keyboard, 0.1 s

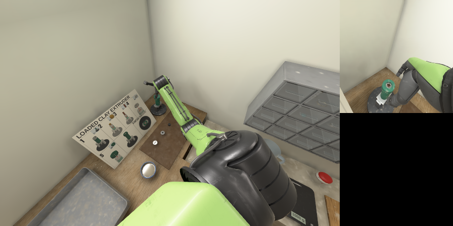R -85 542 612, -25 96 11, 22 -6 97, 43, tips 15 7 124, 15 87 126, 6 44 74, -10 40 66. Base. Head -38 52. Camera 754, 0 78 62, 100 0 0

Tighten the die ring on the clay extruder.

> d3 r2 s9 i1 e2 j3
